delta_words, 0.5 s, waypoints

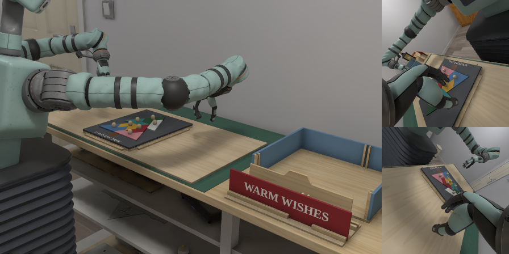R 59 487 1414, 0 100 0, -84 0 54, 40, tips 13 13 105, 20 65 106, 5 66 105. L -327 458 1638, 0 100 0, -48 0 88, 40, tips 12 -13 105, 20 -65 105, 6 -66 105. Base. Camera 1409, 1 35 94, 100 -2 0

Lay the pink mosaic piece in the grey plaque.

done
